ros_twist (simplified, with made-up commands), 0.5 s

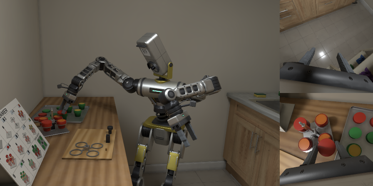R 352 -556 107, 41 -28 -87, -57 -82 0, 57. L 572 298 179, 11 58 -81, 98 -19 0, 72. Base. Camera 1516 439 607, -90 -36 -24, -38 92 4

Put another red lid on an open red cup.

right_twist: {linear: {x: 0.048, y: -0.025, z: -0.021}, angular: {x: 0.00, y: 0.00, z: 0.00}}
right_gripper: {position: 0.055}
left_twist: {linear: {x: 0.000, y: 0.000, z: 0.000}, angular: {x: 0.00, y: 0.00, z: 0.00}}
left_gripper: {position: 0.072}
cmd_vel: {linear: {x: 0.000, y: 0.000}, angular: {z: 0.000}}
